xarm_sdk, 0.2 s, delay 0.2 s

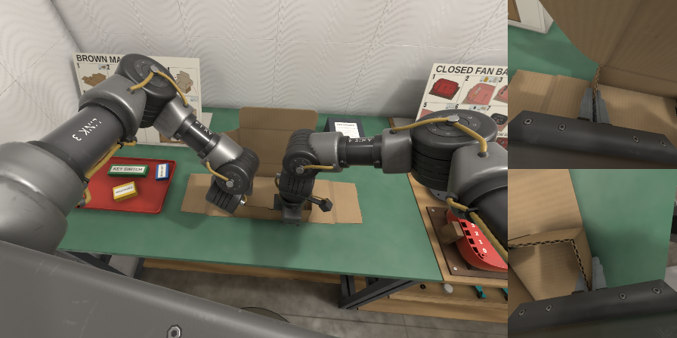R 444 -1 18, 1 0 -100, -99 -16 -1, 3. L 524 173 50, 68 11 -73, 16 -99 -1, 3. Base. Head 14 54. Camera 119 18 693, 57 14 -81, 24 -97 0
right.set_servo_cartesian([444.5, -1.3, 17.8, -179.6, 0.1, -80.6])
right.set_gripper_position(22)
left.set_servo_cartesian([523.9, 173.1, 49.6, -179.5, -43.5, 8.8])
left.set_gripper_position(20)
base.move(0.0, 0.0, 0.0)
head.move(14.0, 54.1)

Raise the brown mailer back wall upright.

right.set_servo_cartesian([447.8, -2.6, 47.0, -180.0, 0.0, -81.0])
right.set_gripper_position(153)
left.set_servo_cartesian([523.2, 170.1, 45.6, -180.0, -46.9, 8.7])
left.set_gripper_position(36)
base.move(-0.2, 0.0, 0.0)
head.move(14.0, 54.0)
